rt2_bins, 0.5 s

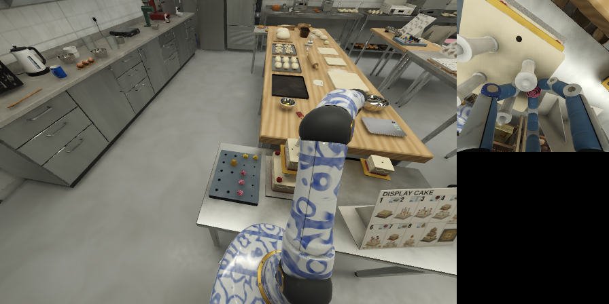R 559 -157 262, 0 1 -100, 4 -100 -1, 22, tips 0 -18 145, 16 9 145, -17 10 146. Base. Camera 17 165 801, 64 12 -76, 18 -98 0

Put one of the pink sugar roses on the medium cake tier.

0 128 128 130 128 128 128 209 128 113 135 148 138 139 110 138 138 128 128 128
